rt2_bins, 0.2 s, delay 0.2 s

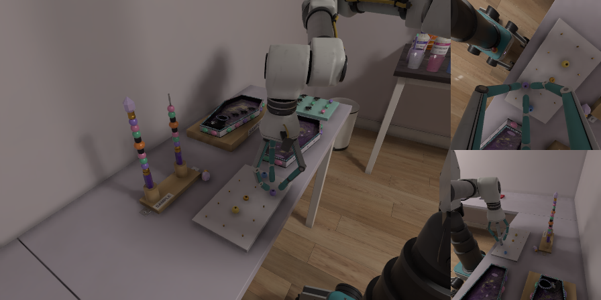R 349 -30 50, 0 0 -100, 100 7 0, 25, tips 0 -19 199, 16 9 199, -16 10 200. Camera 167 430 492, 47 -67 -57, -83 -56 -3

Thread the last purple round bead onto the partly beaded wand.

0 128 128 119 128 128 128 219 128 128 128 128 128 128 128 128 128
